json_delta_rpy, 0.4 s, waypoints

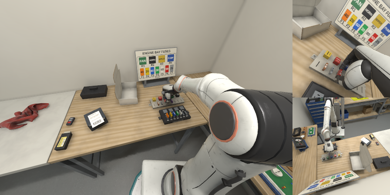R 594 15 60, 0 0 -100, 97 24 0, 8, tips 22 49 176, 21 93 178, 9 63 90, -14 59 80, -31 59 72. Base. Camera 24 159 641, 72 2 -69, 3 -100 0

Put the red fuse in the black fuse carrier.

{"arm": {"position": {"x": -16.1, "y": -16.0, "z": 61.0}, "grip": 0.00, "thumb": {"thumb_x": 2.8, "thumb_y": 26.2, "thumb_z": -9.5}, "index": {"index_x": 4.3, "index_y": -26.4, "index_z": -8.5}, "middle": {"middle_x": 0.0, "middle_y": 1.0, "middle_z": -0.6}, "ring": {"ring_x": 0.1, "ring_y": 1.5, "ring_z": -0.7}, "little": {"little_x": 0.6, "little_y": 0.0, "little_z": -0.6}}}
